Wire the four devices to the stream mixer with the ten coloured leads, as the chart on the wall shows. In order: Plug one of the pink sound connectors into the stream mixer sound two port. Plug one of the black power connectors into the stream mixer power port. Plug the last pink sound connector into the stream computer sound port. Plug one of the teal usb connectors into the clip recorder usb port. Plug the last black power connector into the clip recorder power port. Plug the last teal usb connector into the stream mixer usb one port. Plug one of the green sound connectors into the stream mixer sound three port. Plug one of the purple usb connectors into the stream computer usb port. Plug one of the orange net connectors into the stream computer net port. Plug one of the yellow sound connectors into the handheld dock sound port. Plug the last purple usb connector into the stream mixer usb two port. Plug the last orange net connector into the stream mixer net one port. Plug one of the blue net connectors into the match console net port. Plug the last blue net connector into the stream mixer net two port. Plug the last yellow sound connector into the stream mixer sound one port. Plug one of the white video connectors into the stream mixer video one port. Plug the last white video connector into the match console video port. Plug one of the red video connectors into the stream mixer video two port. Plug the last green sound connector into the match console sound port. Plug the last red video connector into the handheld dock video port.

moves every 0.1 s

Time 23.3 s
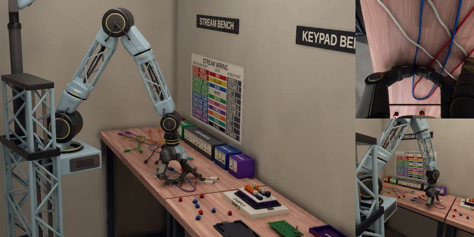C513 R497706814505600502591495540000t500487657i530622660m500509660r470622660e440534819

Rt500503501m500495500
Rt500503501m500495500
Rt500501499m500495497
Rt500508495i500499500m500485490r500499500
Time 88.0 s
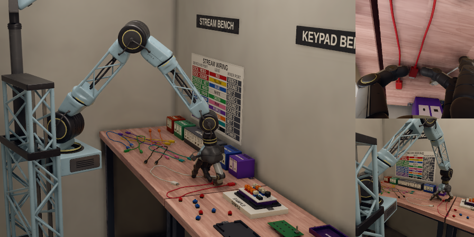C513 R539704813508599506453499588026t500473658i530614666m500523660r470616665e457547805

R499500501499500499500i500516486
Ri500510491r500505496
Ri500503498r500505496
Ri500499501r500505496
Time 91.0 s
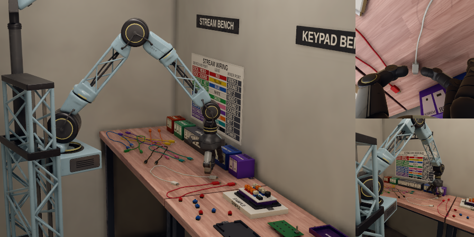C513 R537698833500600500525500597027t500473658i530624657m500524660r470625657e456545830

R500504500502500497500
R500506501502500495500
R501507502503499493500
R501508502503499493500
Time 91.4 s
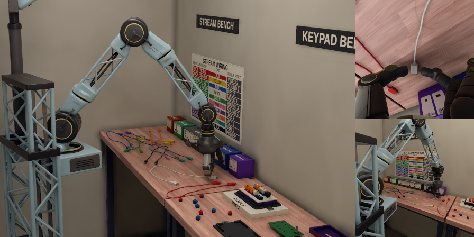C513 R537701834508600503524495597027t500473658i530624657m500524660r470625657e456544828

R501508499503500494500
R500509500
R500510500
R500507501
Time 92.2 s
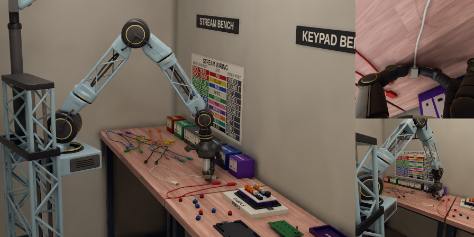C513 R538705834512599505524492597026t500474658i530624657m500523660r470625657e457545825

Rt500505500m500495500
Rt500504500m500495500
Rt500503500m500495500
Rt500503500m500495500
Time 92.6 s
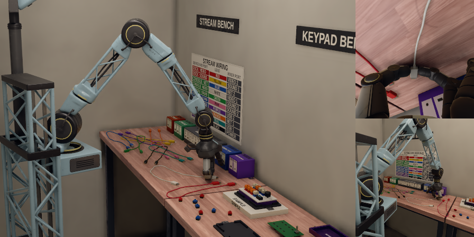C513 R538705834512599505524492597015t500479658i530624657m500517661r470625657e457545825

Rt500504500m500498500
Rt500502498i500499501m500495497r500499501
Rt500508494i500495504m500484490r500494505
Rt500514491i500493506m500475484r500493506
R500499500i500492506m500478487r500492506
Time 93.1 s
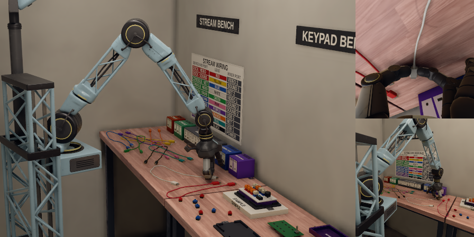C513 R538704834512599505524492597012t500480657i530621660m500515659r470620661e457545825

R500493500t500515491i500492506m500476485r500492506
R500485500t500516491i500492506m500475485r500492506
R499478500t500517490i500492505m500474484r500492505
R500475500t500518489i500492505m500474483r500492505
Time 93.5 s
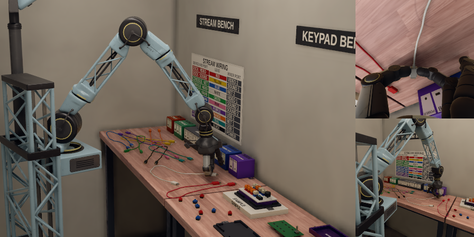C513 R538701834512599505524492597011t500480658i530612666m500514660r470612667e454543825

R500478500500499500500i500492505r500492505
R500483500i500492505r500492505
R500491500500500500500i500492504r500492505
Ri500491504r500493504
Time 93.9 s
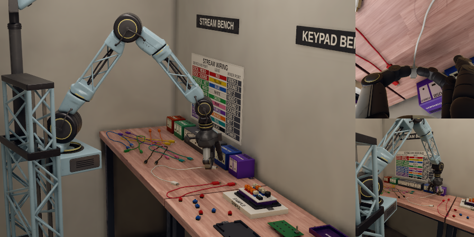C513 R538692834512599505523492597011t500480658i530601673m500514660r470601673e449539825

hold
hold
R497500497498500500500
R492500494496501501500
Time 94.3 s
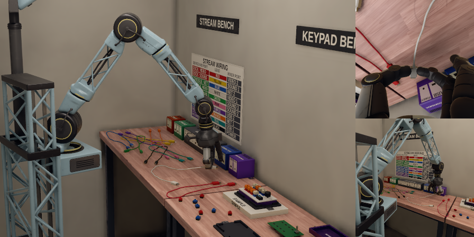C513 R537692833512599505523493597011t500480658i530595675m500514660r470597676e449539826

R485499488495504501500
R478500482494508502500
R471502475496516502500
R468505473498522501500
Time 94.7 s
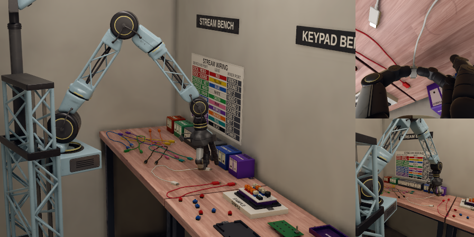C513 R529693826510599497535500594011t500480658i530595675m500514660r470597676e445537830

R472512475500518500500
R479520481500509500500
R487521487
R492517493
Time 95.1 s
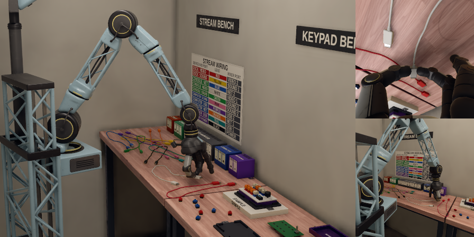C513 R520699818509599495550500586011t500480658i530595675m500514660r470597676e445537829

R495513497
R499511499t500514492m500479488
R500506500t500505497m500492496
R500505500t500499500m500499500
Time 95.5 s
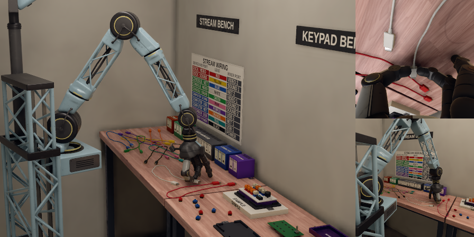C513 R518702817510599497550498587011t500480658i530597674m500514661r470597676e447538826

Ri500498501m500501500
Rt500498500
Rt500498500m500502500
Rt500496500i500500501m500504500r500502499
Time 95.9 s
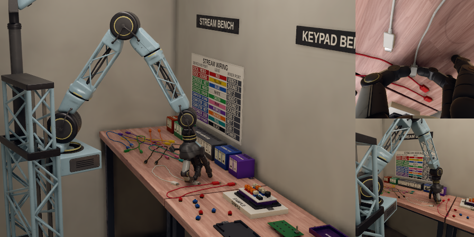C513 R518703817510599497550497586013t500478658i530597674m500515661r470597676e447538826

Rt500494500i500509496m500508500r500510494
Ri500516492m500508500r500516490
Rt500498500i500515491r500520487
Ri500516489r500516489
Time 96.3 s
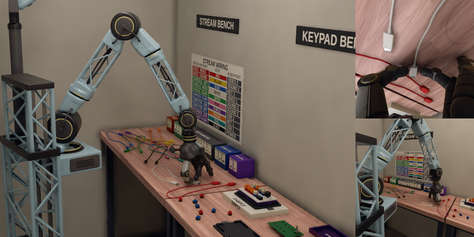C513 R518704817509599496550499586026t500473658i530612667m500523661r470612667e447538827

Ri500516487r500512491
Ri500510492
Ri500503497r500504497
hold
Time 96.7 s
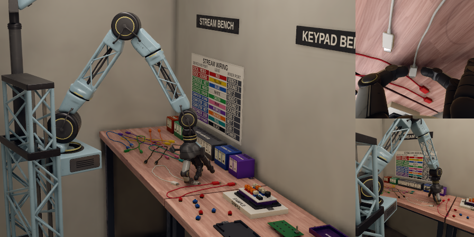C513 R518703817509599495550500587027t500474658i530624657m500524661r470624658e448538828

Rr500501499
Rr500502498
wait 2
R500492500
R500482502500500501500t500502500m500498500r500502498
R499472509502500504500t500502499i500499501m500496498r500501499
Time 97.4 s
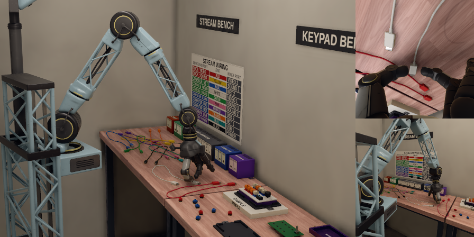C513 R518700817509599495550500587026t500474658i530624657m500524661r470622659e445537828

R497468519504501506500t500501500i500501500m500499500r500502498
R495473533504503506500r500504496
R492481546503505505500m500501500r500504496
R490491554502507504500
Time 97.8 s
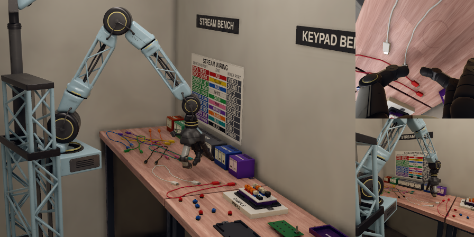C513 R516689830501600499554500584024t500475658i530624657m500522660r470622660e439533831

R490496555501508502500r500504496
R490499555500508500500r500503497
R490500555500508500500
R489501555501509500500
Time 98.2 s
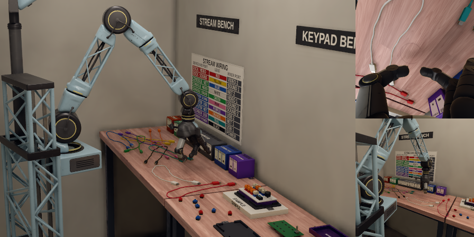C513 R512688853500600499563501578024t500475658i530624658m500522660r470621660e436533841

R489501555501509500500
R489500555501508500500r500503497e495503527
R490500555501508501500
R491503554501508500500
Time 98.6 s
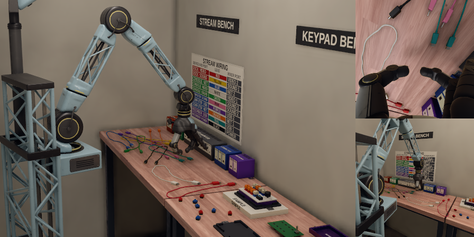C513 R508689875500600500572500569024t500475658i530624658m500522660r470620661e434534852

R491507552500507500500r500503497
R492514545500505500500
R495519535501503500500r500503497
R498519521r500503497
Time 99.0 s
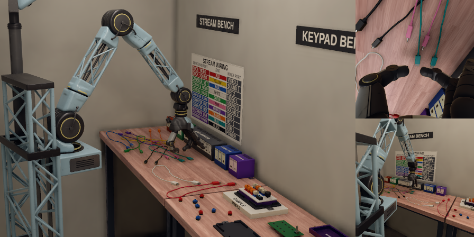C513 R505694894500600499578501563024t500475658i530624658m500522660r470619662e436538862

R500514512r500506495
R499508506
Rr500508493
R500500500r500503497
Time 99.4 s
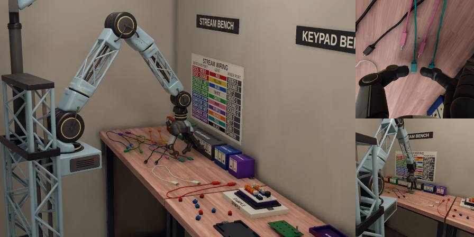C513 R505698897500600500578500563024t500475658i530624658m500522660r470624658e438540865

hold
hold
R500501500499500499500
R499503500499501497500
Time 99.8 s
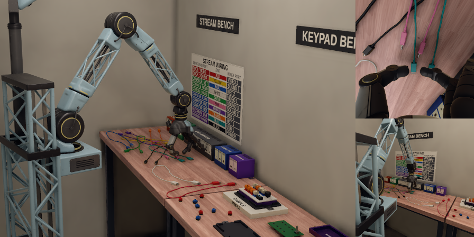C513 R505698897500600500578500563024t500475658i530624658m500522660r470624657e438540865

R499506500499501494500
R499508499498500493500
R499508499498500493500
R499509501499500494500
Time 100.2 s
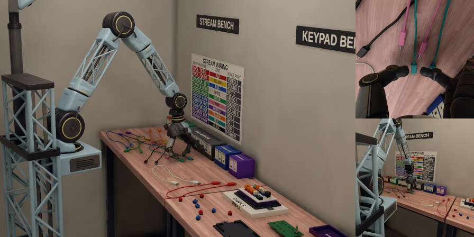C513 R505701897509600497578495562024t500475658i530624658m500522660r470624657e435540869

R499510500499500496500
R499510500
R500507500
hold
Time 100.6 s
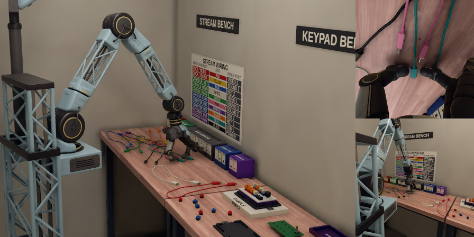C513 R505705897512599497578493562024t500475658i530624658m500522660r470624657e435541872

hold
Rt500502499m500499500
Rt500505499m500495500
Rt500505500
Rt500504500m500495500
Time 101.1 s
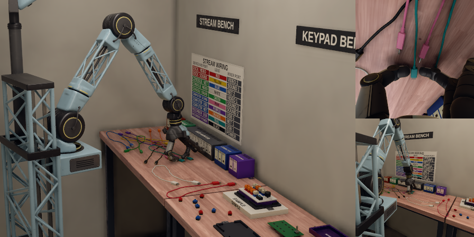C513 R505705897512599497578492562017t500478658i530624658m500519660r470624657e435541872

Rt500503500m500495500
Rt500503500m500495500
Rt500503500m500495500
Rt500499500m500499500
R500499500t500502498i500499500m500496497r500498502
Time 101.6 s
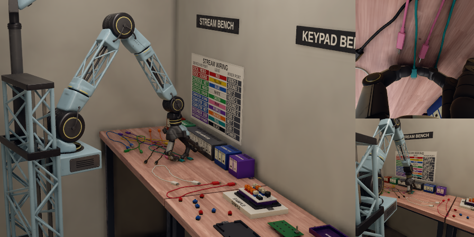C513 R505704897512599497578492562011t500481658i530624658m500515661r470624657e435541872

R500493500t500503498i500498501m500494497r500496504
R500485500i500498501r500495505
R500478499t500503499i500501499r500497503
R500475500t500504498i500503498m500495498
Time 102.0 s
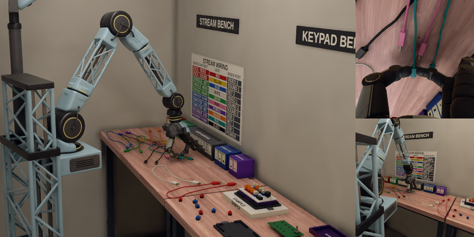C513 R505699897513599497578492562009t500481658i530617664m500513660r470620661e432539870

R500478500t500505498i500503498m500494498
R500483500m500493497r500499501
R500491500t500506497m500492496
Rt500507497i500499500m500490495r500499501
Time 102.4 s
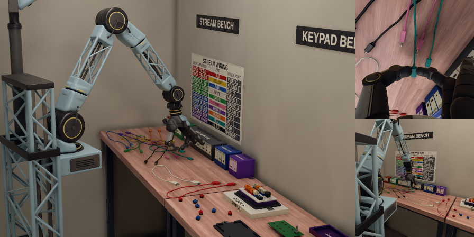C513 R505692897513599497578492562008t500481658i530618663m500513660r470619662e428536867

hold
Rt500507496m500489494r500499501
R498500500t500508496i500502498m500488494r500498501
R493500501499501502500m500487493
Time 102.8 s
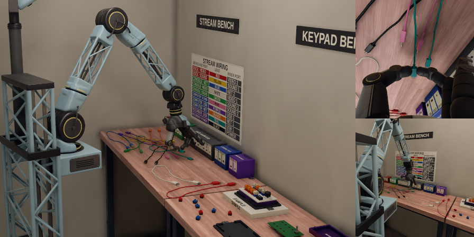C513 R505692897512599497578492562008t500482658i530612667m500513660r470617663e428536867

R486500502497503503500t500509495i500504497m500486492r500499501
R472500505497510504500m500485492r500495503
R459501507497518504500
R449500507499528503500t500510494i500503498m500484491r500497502
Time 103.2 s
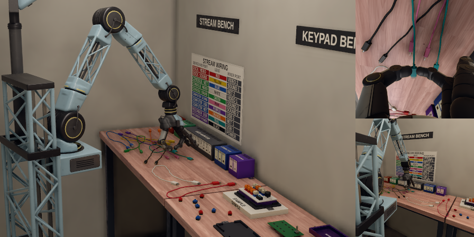C513 R494692899507599492586498551008t500482658i530613667m500513661r470612667e423535870

R444501507499535502500t500511494m500483490r500495503
R442501507500537501500
R442502508500536501500t500512493i500499500m500482489r500494503
R447509507500530501500
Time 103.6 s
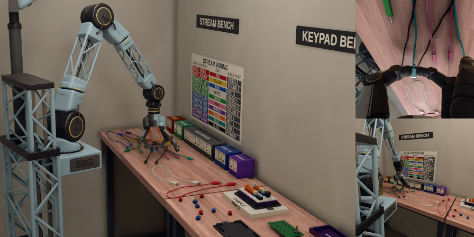C513 R471693902501599490600499503008t500482659i530614666m500513661r470607670e410531873

R455517506500522501500i500498501m500481488r500497502
R469521505500512501500t500513492i500494504m500480487
R481520503t500514492i500492505m500479487r500498502
R491517500
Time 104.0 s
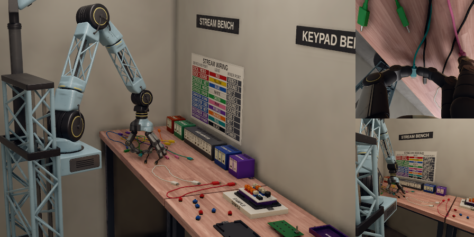C513 R457700904499599489598499482008t500482659i530609669m500513661r470605671e406533878

R497514500t500511494i500497502m500483490r500498501
R499509500t500504498i500498501m500494497r500500499
R501506500t500499500i500498502m500501500r500501499
hold
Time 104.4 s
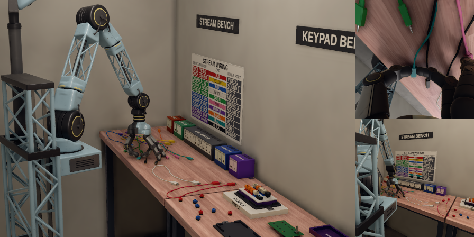C513 R455703904502599490598496482008t500482659i530614665m500513661r470603672e406534880

Rt500498500i500496503
Rt500498500m500502500
Rt500496500i500493504m500503500
Rt500494500i500497502m500507500r500507496
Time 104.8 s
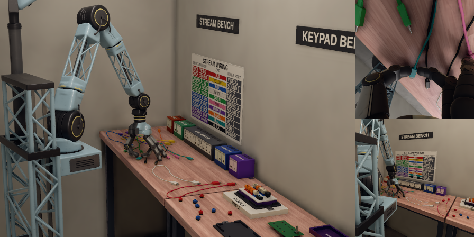C513 R456703904501599490598497482012t500480659i530617664m500515661r470605671e406534880

Ri500502498m500507499r500512492
Rt500497499i500505496r500514490
Ri500506495r500512491
Ri500506494r500509493
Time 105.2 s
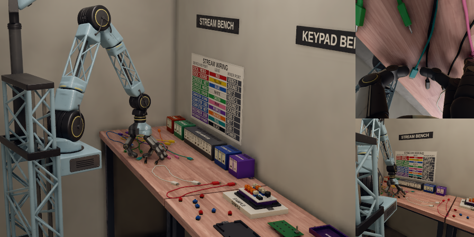C513 R456704904500599490598499482023t500475658i530621660m500522660r470619662e407534880

Ri500506494
Ri500503498r500503498
R500500500i500501500
Rr500501499
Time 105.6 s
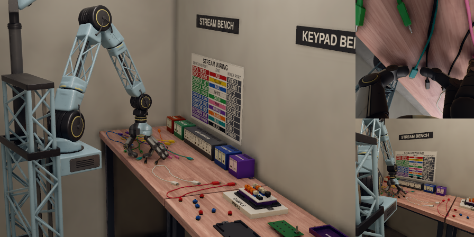C513 R456704904498599490598500482024t500475658i530626655m500522660r470624657e408534880

hold
hold
hold
hold
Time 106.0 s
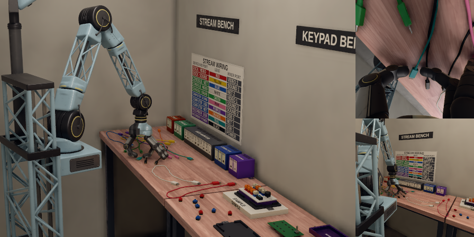C513 R456704904498599490598500482024t500475658i530625657m500522660r470625657e408534880

R500491500
R502482500501500500500t500502500m500498500
R509471501504500499500i500499501m500497499r500499501
R520467502507497499500t500505498i500497503m500492497r500495505
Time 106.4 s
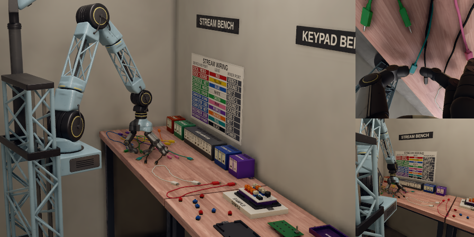C513 R457697905499600492598500482021t500476658i530625657m500521660r470625657e405531874

R534471504508486499500t500501500i500499500m500499500r500501500
R546481506506474500500i500501499m500502501r500501499
R552493508502466500500i500502498
R552501509500464500500m500502501r500501499
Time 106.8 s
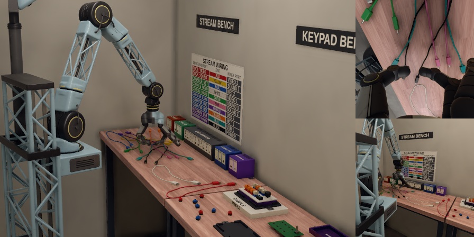C513 R474689907500600500599500514019t500477658i530625657m500520660r470623659e412530867

R545511507500472500500r500503497
R536520505501483499500
R523521503500493499500
R513517503500498499500
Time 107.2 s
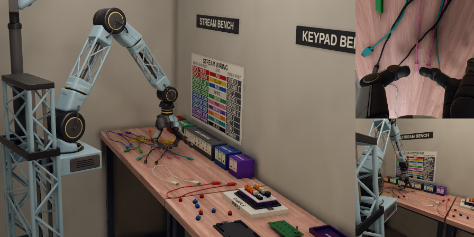C513 R489695909499600500591501542020t500477658i530625657m500521660r470622659e426537872

R506509502
hold
hold
hold
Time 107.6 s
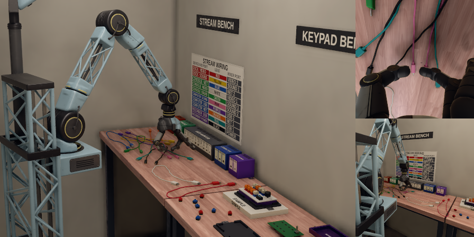C513 R491697910500600500591500542020t500477658i530625657m500521660r470622659e428538873

hold
R500501499499500499500
R499502500497500497500
R499504501495499495500
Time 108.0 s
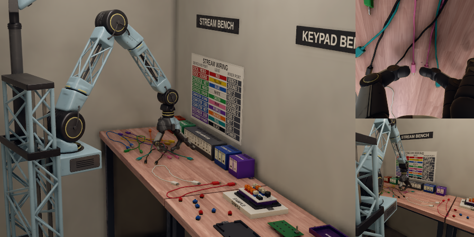C513 R491698910503600497591499542020t500477658i530625657m500521660r470622659e427538874

R498505501493498493500
R497506500491498492500
R497506501490498492500
R498505502491498492500
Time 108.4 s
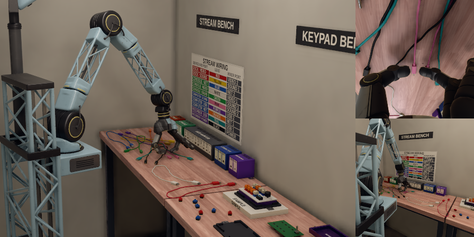C513 R490700910513598485589495545020t500477658i530625657m500521660r470622659e420540884

R499505501493499493500
R499508500496499496500
R499511500t500502500m500498500r500503498
R500509499t500505500m500495500
